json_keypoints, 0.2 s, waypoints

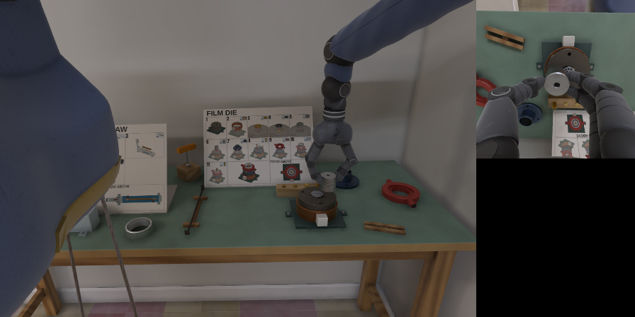R 638 -561 961, 0 -1 -100, -9 100 -1, 38, tips 0 -30 176, 15 30 178, -15 30 178. Base. Camera -254 -434 1410, 90 15 -41, 15 -99 -4
{"arm": {"points": [637.8, -560.4, 1081.3, 640.3, -590.1, 961.5, 635.3, -532.5, 961.1], "thumb": [0.0, -30.3, 176.3], "index": [15.2, 29.7, 178.0], "middle": [-15.2, 30.4, 178.0]}, "base": [0.0, 0.0, 0.000]}

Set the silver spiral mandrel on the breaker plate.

{"arm": {"points": [635.4, -537.2, 1078.7, 636.9, -558.8, 958.7, 633.1, -515.8, 958.7], "thumb": [0.0, -15.5, 171.4], "index": [15.2, 18.6, 175.0], "middle": [-15.2, 19.5, 174.9]}, "base": [0.0, 0.1, 0.000]}
